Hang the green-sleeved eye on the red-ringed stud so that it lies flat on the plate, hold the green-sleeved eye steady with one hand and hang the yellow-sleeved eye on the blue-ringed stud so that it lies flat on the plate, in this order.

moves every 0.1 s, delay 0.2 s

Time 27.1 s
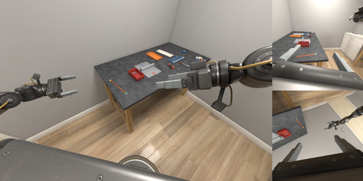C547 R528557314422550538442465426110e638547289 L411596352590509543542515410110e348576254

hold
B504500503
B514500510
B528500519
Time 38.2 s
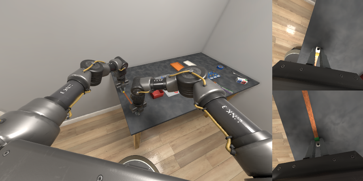C547 R506660337500600500586500552014e557562319 L472660394500600500586500551014e449569341

L501501500
R501499501 L501498500
R501493501 L501493500500500500500
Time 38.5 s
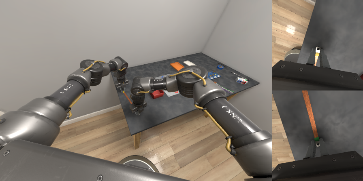C547 R506660337500600500586500552014e557562319 L472660394500600500586500551014e448568341

R500483501501500501500 L501482499502500500500
R499473501504500502500 L501473498505500500500
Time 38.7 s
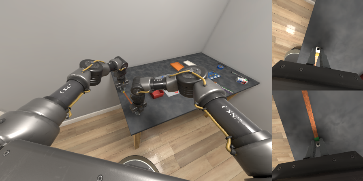C547 R506659336500600500586500552014e557561319 L472659393500600500586500551014e448568341

R499464502508500504500 L501464497509499498500
R498460502510500505500e522472502 L501460497511499497500
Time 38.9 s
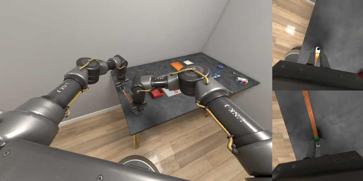C547 R506654337499600502586500552014e559558319 L472654393500600503586498551015e442564342

R499460502511500506500e521470500 L501459498513499496500
R499464501510500506500 L502464498513499496500
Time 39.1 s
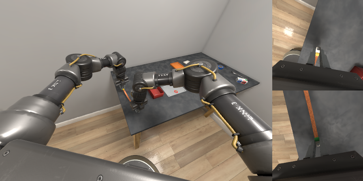C547 R506646337495599510586499552014e564553320 L473646393502599511585492552015e432559342

R499470501509500505500 L501470498511499497500
R499475502507500504500 L501475499508499498500
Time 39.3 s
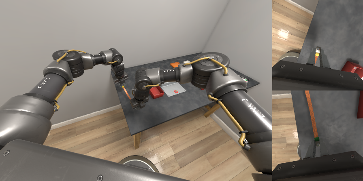C547 R505636338490598519586499552014e568547319 L473636392505597523584484551014e424555341

R499484501505500503500 L501484499505500498500
R500490501503500502500 L501490499503500499500
